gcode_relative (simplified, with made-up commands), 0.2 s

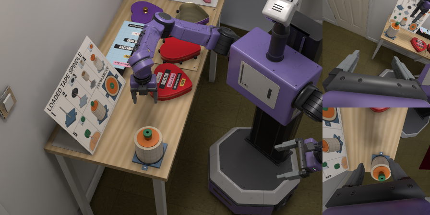R 532 -234 228, 0 0 -100, -74 68 0, 70. L 421 323 307, 51 -61 -61, -72 -69 10, 94. Base. Camera 1134 616 1524, -38 -48 -79, -74 67 -4

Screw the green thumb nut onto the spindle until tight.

M2
